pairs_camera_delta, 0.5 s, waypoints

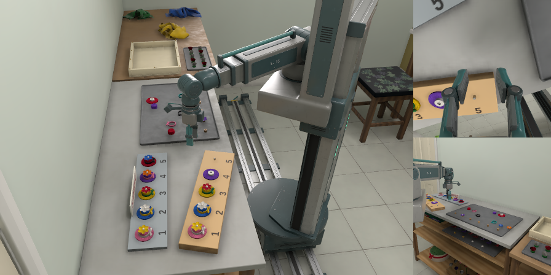R -56 3 1423, 1 81 59, 28 -57 77, 42. Base. Camera 944, 0 -80 -59

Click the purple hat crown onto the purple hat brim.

position x=-100 y=-112 z=+152 rotation rx=+0.5 ry=+7.4 rz=+6.2 | base forward=+0 left=+0 turn_left=+0.0
